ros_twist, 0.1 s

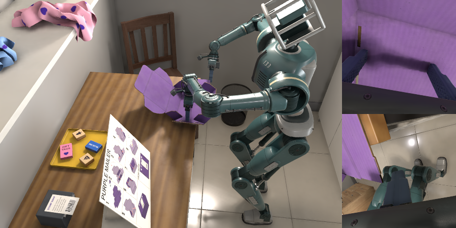R 359 -306 806, 4 61 -79, -5 -79 -61, 0. L 463 18 835, 1 0 -100, -5 -100 0, 104. Base. Camera 374 1310 2009, 11 -73 -68, -99 -12 -2

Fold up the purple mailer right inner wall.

right_twist: {linear: {x: 0.008, y: 0.043, z: 0.101}, angular: {x: 0.00, y: 0.00, z: 0.00}}
right_gripper: {position: 0.000}
left_twist: {linear: {x: 0.000, y: 0.000, z: 0.000}, angular: {x: 0.00, y: 0.00, z: 0.00}}
left_gripper: {position: 0.104}
cmd_vel: {linear: {x: 0.000, y: 0.000}, angular: {z: 0.00}}
